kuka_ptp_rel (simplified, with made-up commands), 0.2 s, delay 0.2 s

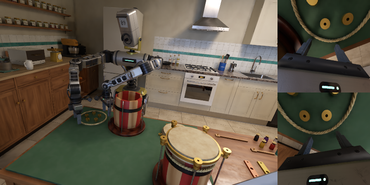R joints 80 29 -101 65 89 -72 -103, 546 -201 32, 0 0 -100, 64 77 0, 77. L joints 93 -5 -120 82 97 -60 44, 389 -67 32, 0 0 -100, -65 -76 0, 77. Torso joints 476. Base. Camera 1272 341 572, -91 -19 -36, -23 97 8

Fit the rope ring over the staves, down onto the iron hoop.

R: PTP_REL {A1 -0.06, A2 -0.08, A3 0.02, A4 -0.24, A5 0.04, A6 0.02, A7 -0.16}
L: PTP_REL {A1 -0.16, A2 -0.04, A3 -0.05, A4 -0.17, A5 -0.05, A6 0.03, A7 -0.08}
